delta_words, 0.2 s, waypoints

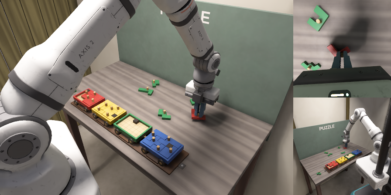R 183 550 655, -1 100 0, 80 0 -60, 8. Base. Camera 589, -2 58 81, 100 3 0

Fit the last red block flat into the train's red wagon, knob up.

R left 29 up 43 away 7 ccw 1 close 8 B500500500
